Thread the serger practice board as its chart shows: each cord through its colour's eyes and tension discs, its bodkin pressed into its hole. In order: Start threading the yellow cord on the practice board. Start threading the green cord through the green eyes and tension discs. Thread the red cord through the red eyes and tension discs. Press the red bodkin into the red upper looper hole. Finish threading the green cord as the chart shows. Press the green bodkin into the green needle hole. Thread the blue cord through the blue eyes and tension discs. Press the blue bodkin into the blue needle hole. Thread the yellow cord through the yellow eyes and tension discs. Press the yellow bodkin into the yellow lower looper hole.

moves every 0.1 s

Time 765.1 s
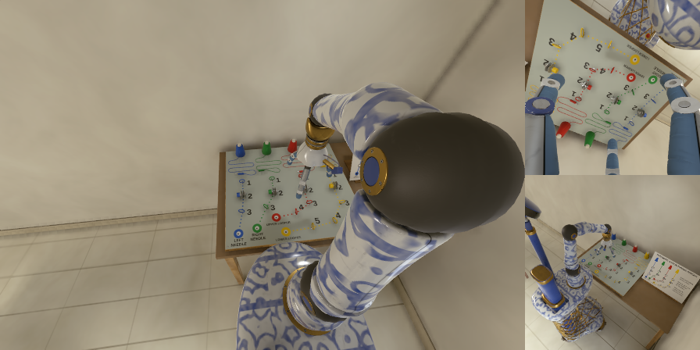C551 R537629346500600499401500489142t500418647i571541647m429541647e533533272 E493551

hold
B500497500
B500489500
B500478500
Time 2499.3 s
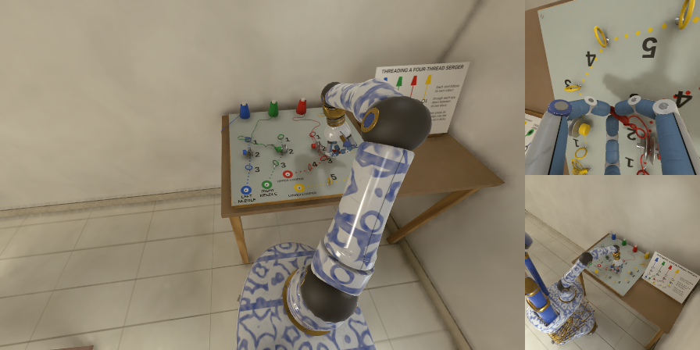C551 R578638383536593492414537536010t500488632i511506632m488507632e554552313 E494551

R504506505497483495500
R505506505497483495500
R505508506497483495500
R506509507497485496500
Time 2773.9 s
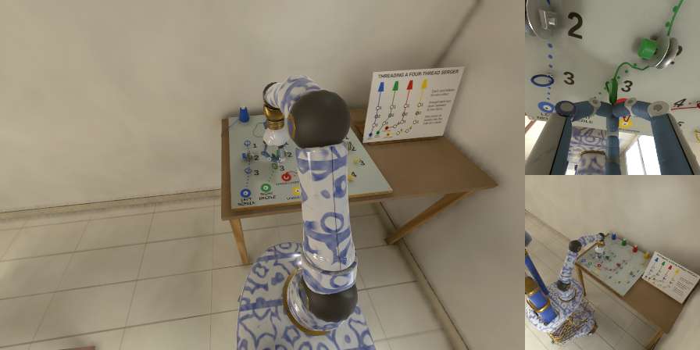C551 R515640374509598481599489490000t500493633i506504633m494504633e522549312 E494551

R511500504500483499500
R511499504499482499500
R511500505499482500500
R511500505499483500500
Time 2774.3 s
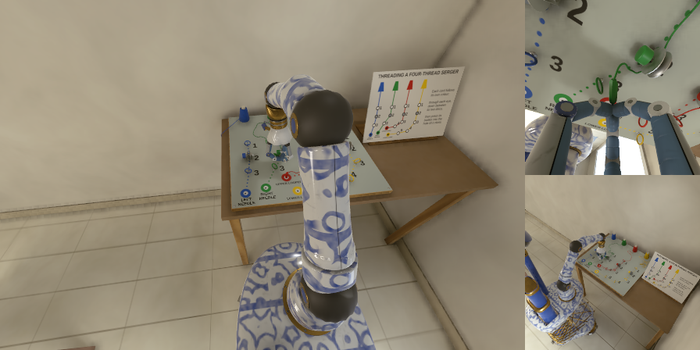C551 R520640376514597483598489517000t500493633i506504633m494504633e523549312 E494551

R510499505499483499500
R509499506500482498500
R509499506500482498500
R508499505500483499500
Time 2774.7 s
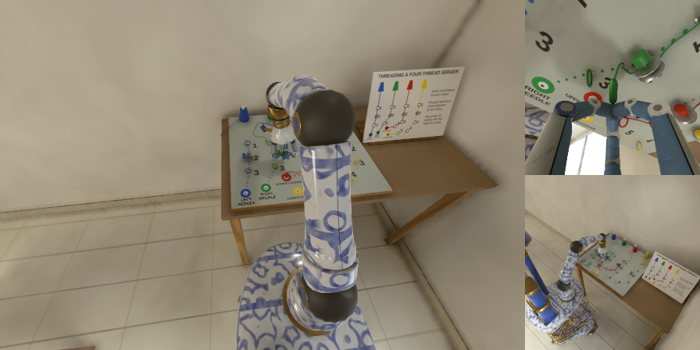C551 R525639379520597486590487542000t500493633i506504633m494504633e524549313 E494551

R508499505500483499500
R508499505500483498500
R507500505500482498500
R506500505500482499500
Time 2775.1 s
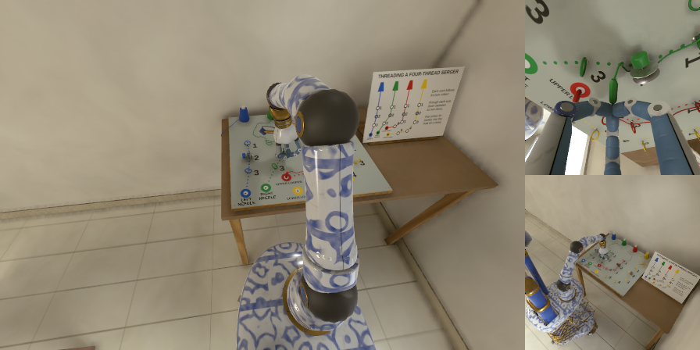C551 R528639381525596492575486564000t500493633i506504633m494504633e525548312 E494551

R506500505500483499500
R505500504500483498500
R504501504500483499500
R503501503500483499500
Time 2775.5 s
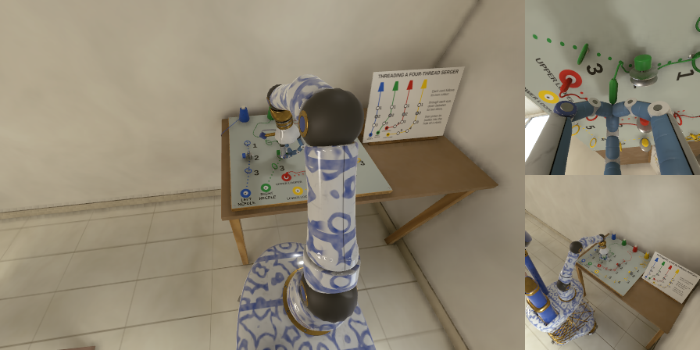C551 R531639383528596498555485582000t500493633i506504633m494504633e526547311 E494551

R502502502500482499500
R501502502500482498500
R500504501500483498500
R499505500501483497500
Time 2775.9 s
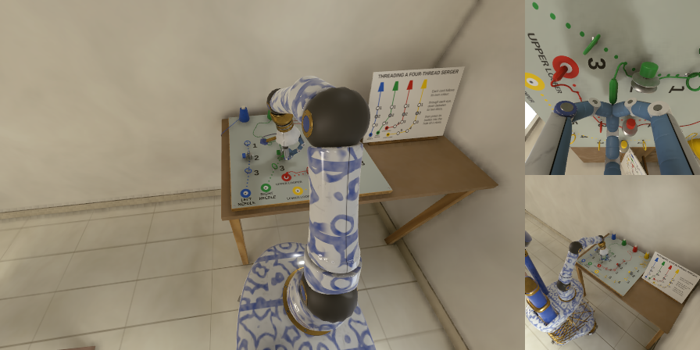C551 R531641384529595506531485594000t500493633i506504633m494504633e527546309 E494551

R498505499501483497500
R496505498501483497500
R496506498501484497500
R496505498502487497500
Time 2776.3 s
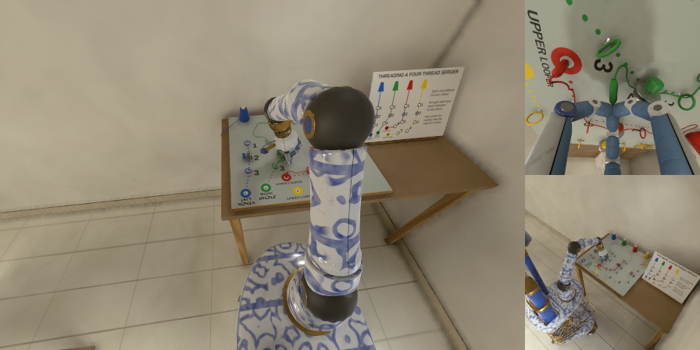C551 R530643384531594515506483598000t500493633i506504633m494504633e527544306 E494551

R498503499501492498500
hold
hold
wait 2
R499500499
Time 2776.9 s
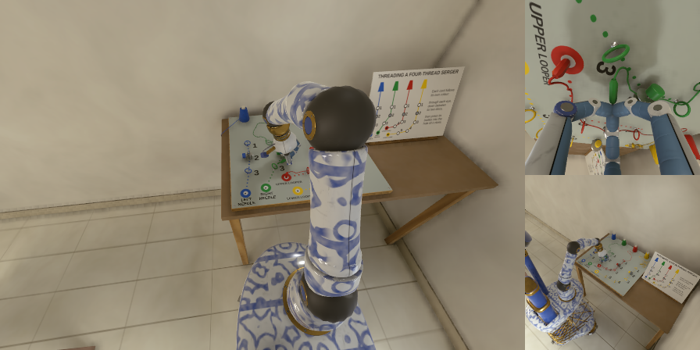C551 R529644384532593518498482598000t500493633i506504633m494504633e526544305 E494551

R497500498
R497500498500499501500
R497501498
R496501498500498501500
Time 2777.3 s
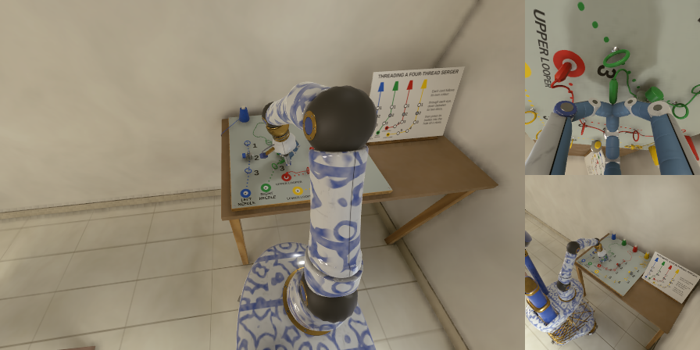C551 R528645383531593518498482598000t500493633i506504633m494504633e526544305 E494551

R495501498
R495501498499498500500
R495501498499497500500
R495501499500497501500
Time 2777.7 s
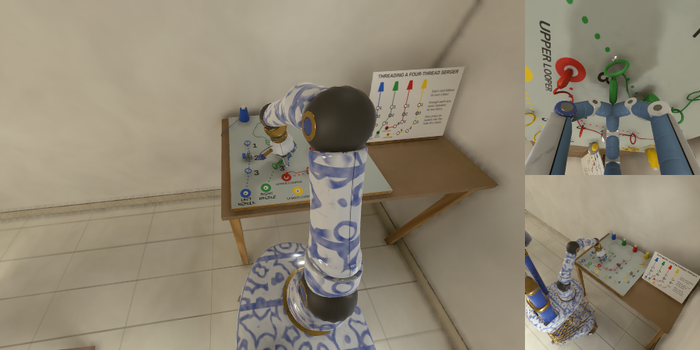C551 R526645382530594518494483598000t500493633i506504633m494504633e526543304 E494551

R495501499500497501500
R495502499499497501500
R495502498499496501500
R495502498499496501500
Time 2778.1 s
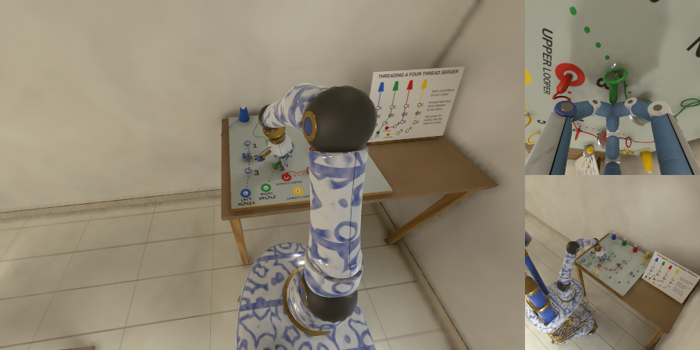C551 R524646382528594519489483598000t500493633i506504633m494504633e526543304 E494551

R495502498499496501500
R495502499499495501500
R495501499499495502500
R495501499499494502500
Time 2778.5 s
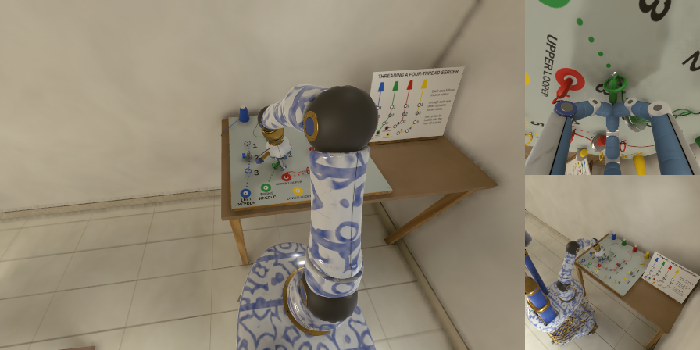C551 R521647381524595519483485597000t500493633i506504633m494504633e527543304 E494551

R496501499499494501500
R497501499499494501500
R497501499499494502500
R496502499499494502500
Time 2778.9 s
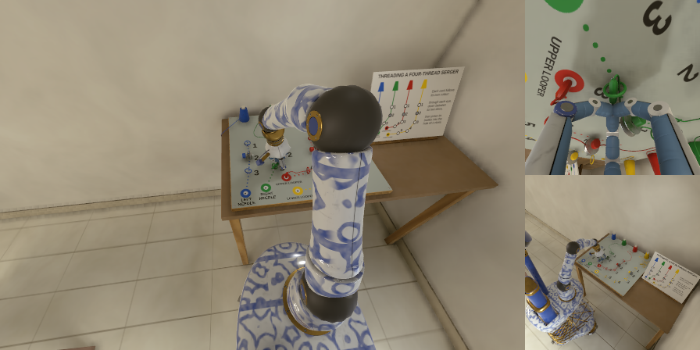C551 R519648381521596520474486595000t500493633i506504633m494504633e528543304 E494551

R496502499499494501500
R497501498499494501500
R497501498499494501500
R498502499499494501500
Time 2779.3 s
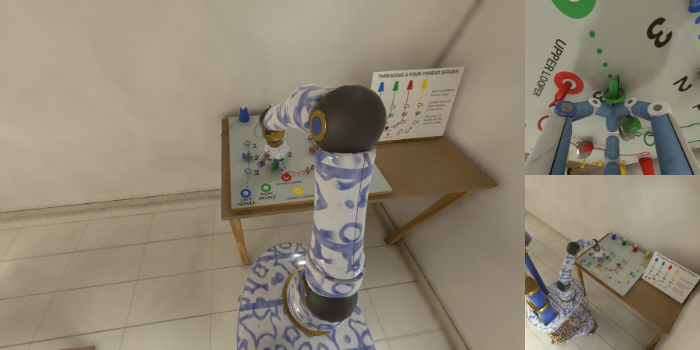C551 R518648380517596520465487593000t500493633i506504633m494504633e528543303 E494551

R498502499499495501500
R499502499499497501500
R499502499499498501500
R499502500499498500500
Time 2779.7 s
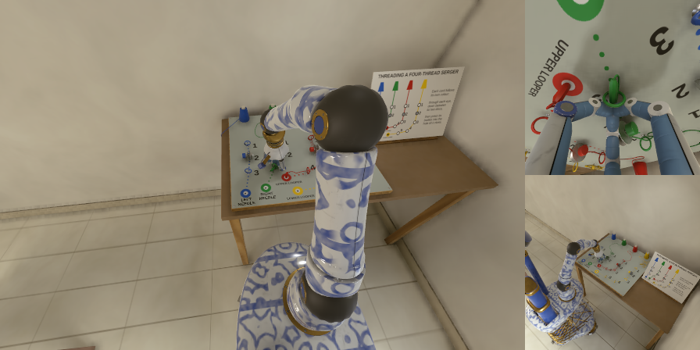C551 R517649380515597520460488591000t500493633i506504633m494504633e529543304 E494551

R499501500500498500500
hold
hold
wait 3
R500500499
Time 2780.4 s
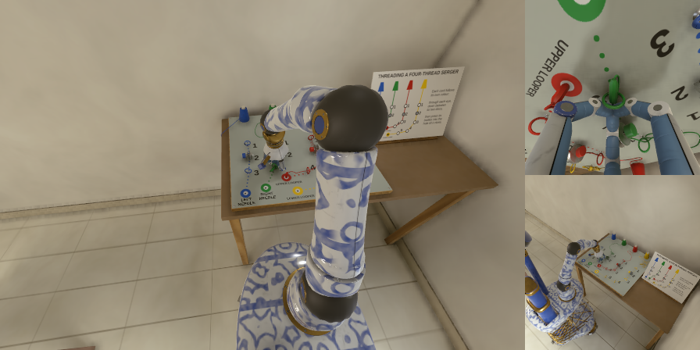C551 R517650380514597520459488590000t500493633i506504633m494504633e529543304 E494551

R500500499501500499500
R499500499502500498500
R499500499502500498500
R500500499502500499500
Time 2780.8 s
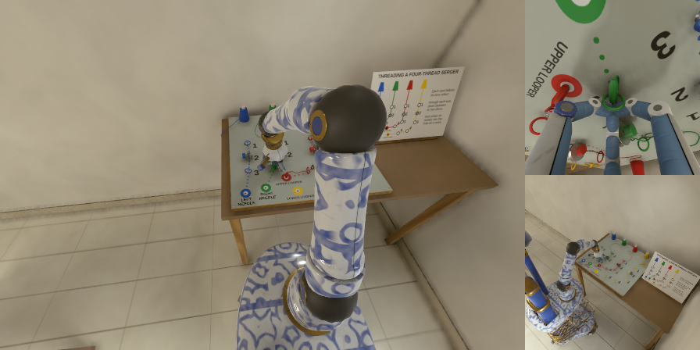C551 R517650379517596522459486590000t500493633i506504633m494504633e528543303 E494551

R500500499502500499500
hold
hold
Ri497497497m503498498
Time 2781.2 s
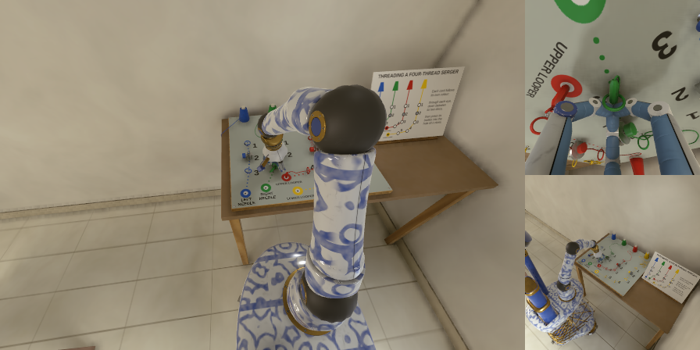C551 R517650379517596524459485590000t500493633i506504633m494504633e528542302 E494551

hold
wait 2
Rt500502498
Rt500498499i501500499m499500499
Rt500495499i504502499m496502499
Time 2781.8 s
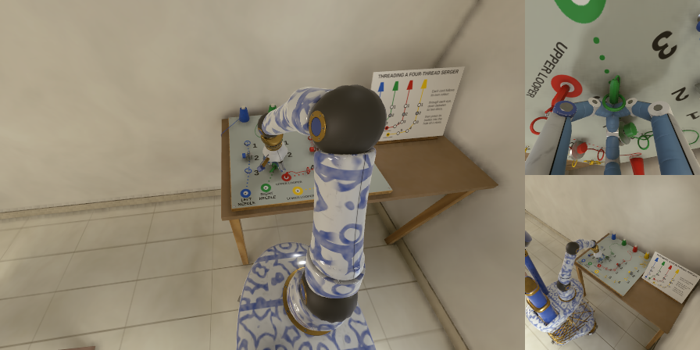C551 R517650379517596524459485590000t500492633i507505633m493504632e528542302 E494551

Rt500494500i506502500m494503500
Ri506502500
Ri505501500
Ri504501500
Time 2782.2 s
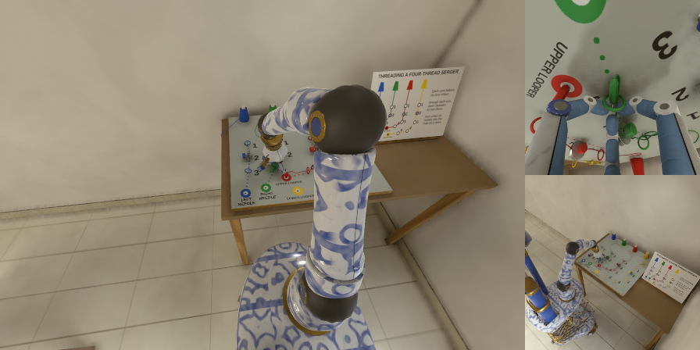C551 R517650379517596524459485590012t500486633i512508632m488507633e528542302 E494551

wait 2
Ri502499501
hold
Ri501498501
Ri501498500
R500499500t500499500m499501500
R501499502
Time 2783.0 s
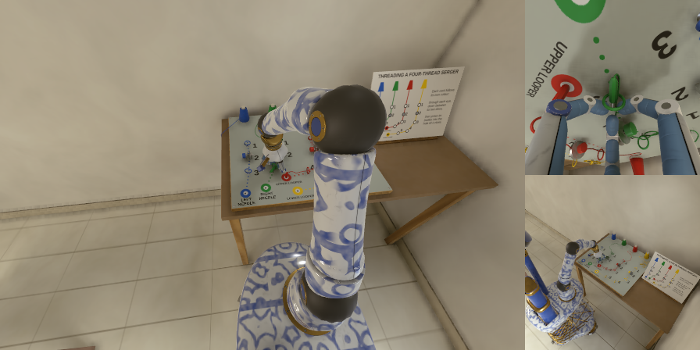C551 R517650379517596524459485590014t500486633i514508633m487507633e528542302 E494551

R502497503
R503495503
R502493502i499500500
R501492501i499501500
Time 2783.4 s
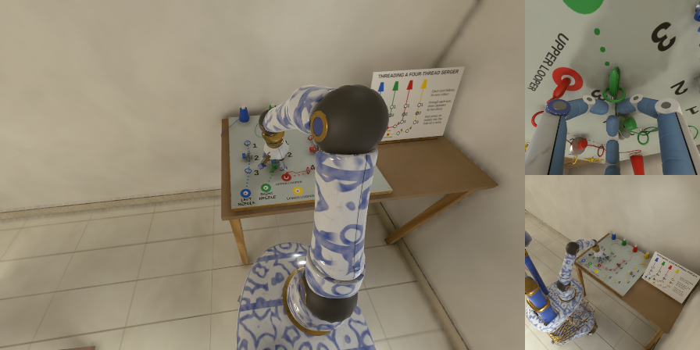C551 R518647380517596524459485590015t500485633i514507633m487508633e528542302 E494551

R500490501
R500490501
R500491500
R500492499
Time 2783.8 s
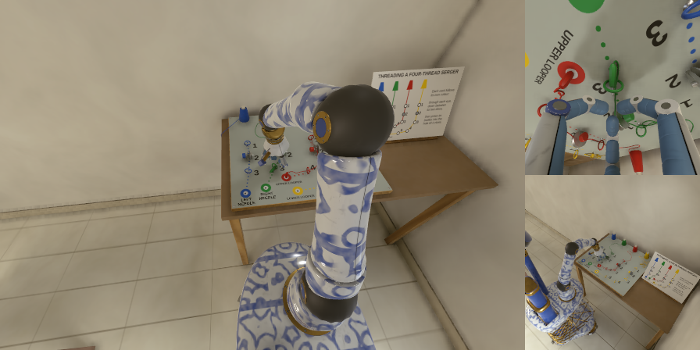C551 R517643381517596524458485590015t500485633i513508633m487508633e529541300 E494551

R500494500
R500497500
hold
hold
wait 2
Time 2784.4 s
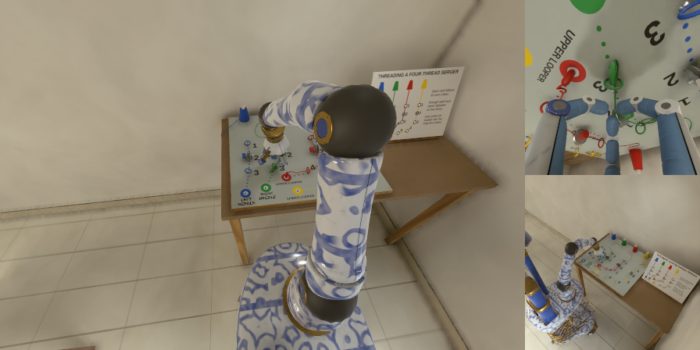C551 R517642381517596524458485590015t500485633i513508633m487508633e529541300 E494551

R499496499499505502500t500498500i501501500m499501500
R497492497499511505500
R496494496499515506500
R495498495498517507500t500498500i502501500m498501500
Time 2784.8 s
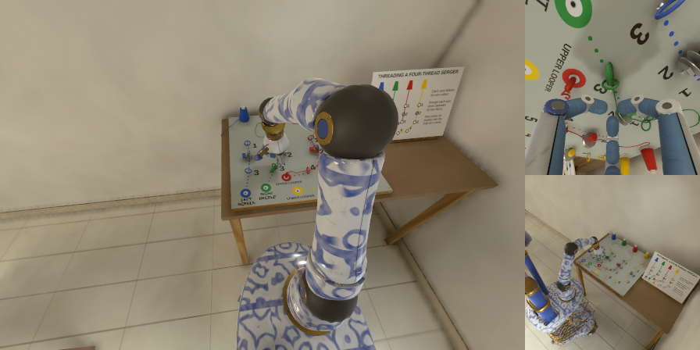C551 R516640379514597520476484596017t500483633i514508633m486509633e529540299 E494551

R494501496497517507500t500497500i502501500m498501500
R495502496497517506500m498501500
R495503495497517506500
R495503495497518506500
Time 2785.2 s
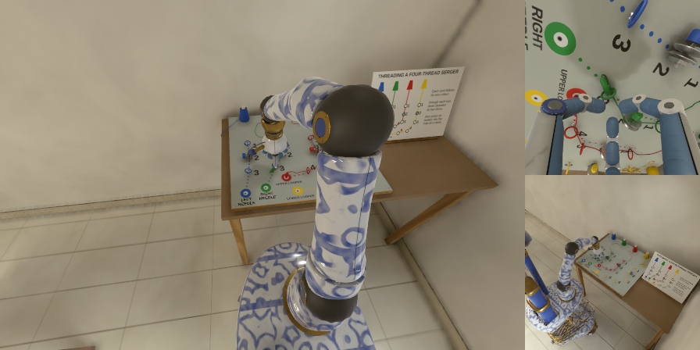C551 R513641377509599512503487599022t500481633i516509633m484510633e529541300 E494551

R495503496497518506500
R495504496497517505500
R495504495496517505500
R495504495496518505500
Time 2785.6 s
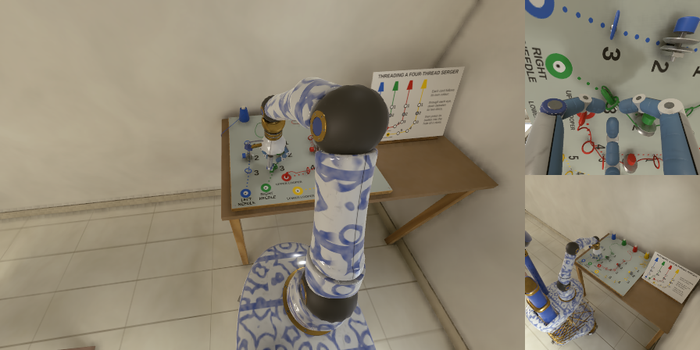C551 R511643375504600506531493595022t500481633i516509633m484510633e528542302 E494551

R495505496496518504500
R495505495496517504500
R495505495495517504500
R496504496495517503500
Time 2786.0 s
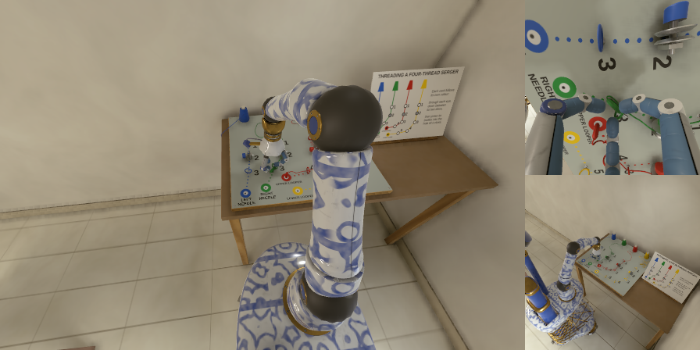C551 R509645372499600499555502583022t500481633i516509633m484510633e528543304 E494551

R497503498497510502500
hold
R500500500500500500500
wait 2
R501502499t500499500i502501500m499501500
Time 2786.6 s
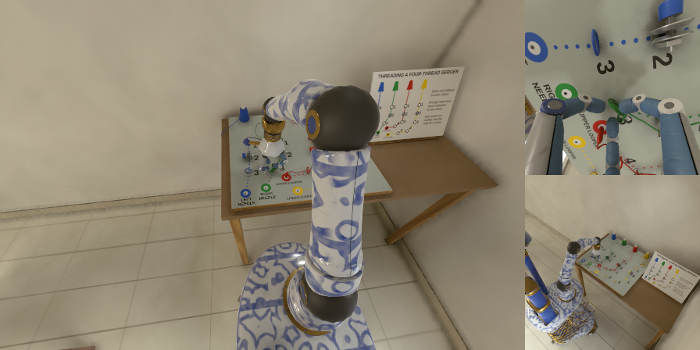C551 R508646372498600497560504580022t500481633i516509633m484510633e528544305 E494551

R501505498
R502507497
R503507497m499500500e504501502
R503507498
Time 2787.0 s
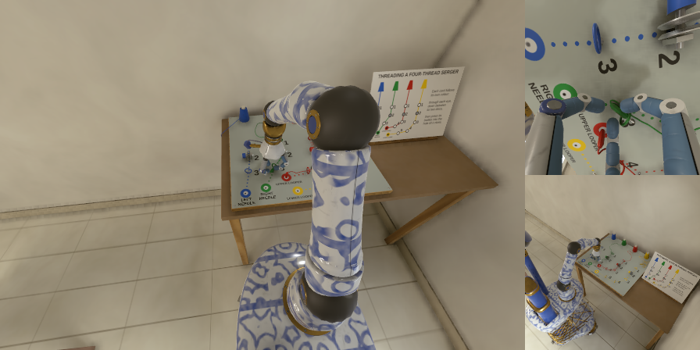C551 R509648371498600497560504580025t500480633i518510633m483510633e528544306 E494551

R503507498
R502507499
R502506500
R502505500
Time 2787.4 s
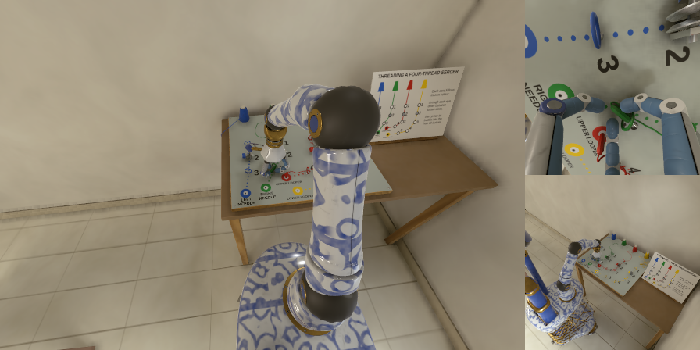C551 R510652371498600497560504580025t500480633i518510633m482510633e529545307 E494551

R501504500
R501503500
R501503500
hold
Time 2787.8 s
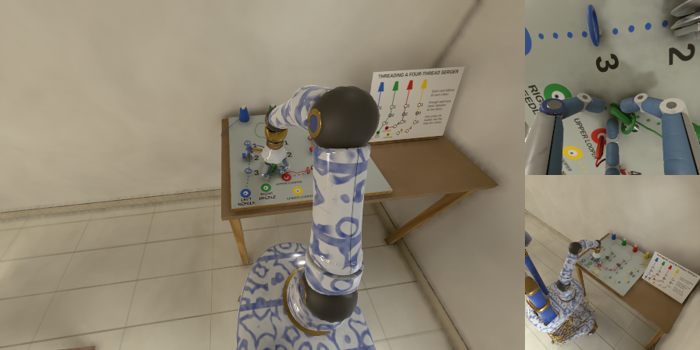C551 R510653371498600497560504580025t500480633i518510633m482510633e529545307 E494551

hold
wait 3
Rt500505500i495497500m505497500
hold
Rt500505500
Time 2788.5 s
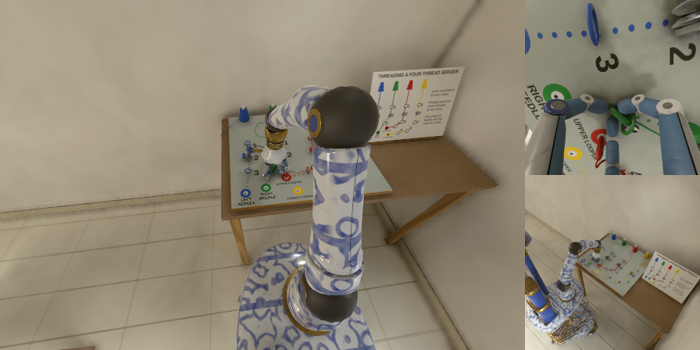C551 R510653371498600497560503580017t500484633i514508633m486508633e529545307 E494551

Rt500504500i495497500m504497500
Rt500500499i498499499m502499499
Rt500501499i497498498m503498498
Rt500501499i497498498m504499498
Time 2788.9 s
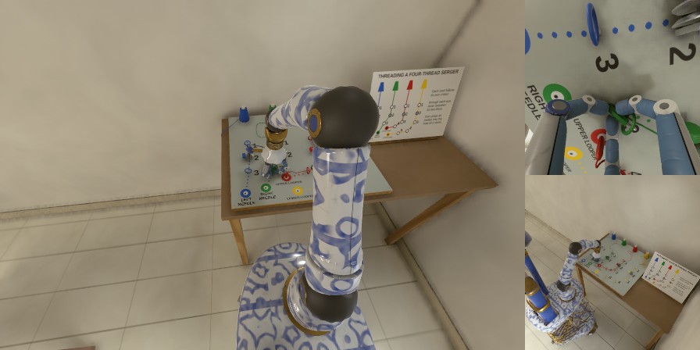C551 R510653371498600497560503580012t500486632i512506633m488506632e529545307 E494551

hold
hold
hold
R499499499
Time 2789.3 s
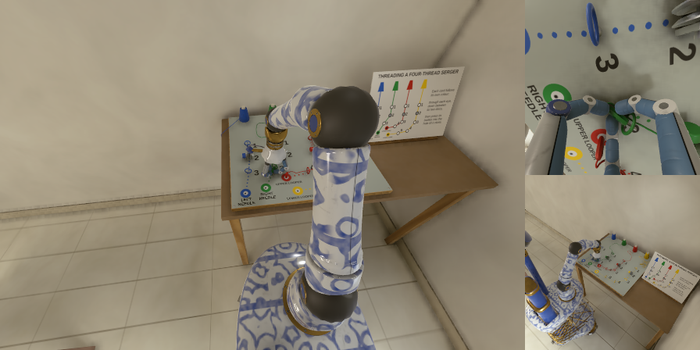C551 R510653371498600497560504580011t500486632i512506633m488506633e529545307 E494551

R498498498
R497498497
R496499496
R496499495
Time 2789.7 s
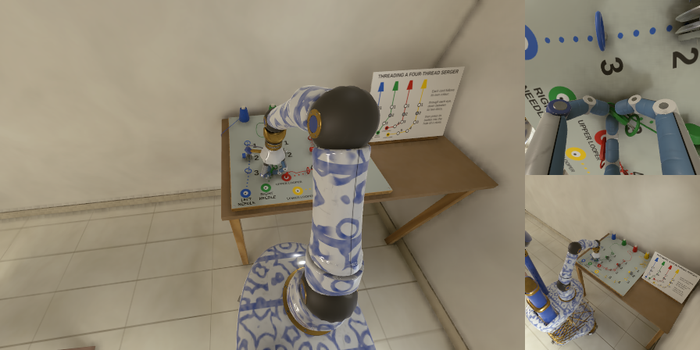C551 R509653369498600497560503580011t500486632i512506633m488506633e528544306 E494551

R495499495
R495500494
R496501494
R496500494
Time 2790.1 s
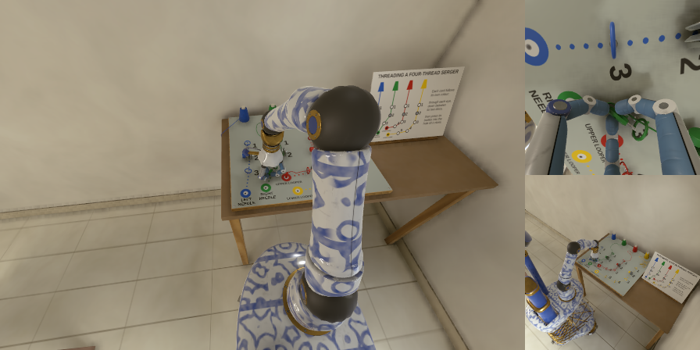C551 R507653367498600497560503580011t500486632i512506633m488506633e528544305 E494551

R496500494
R496501495
R497501496
R498500497
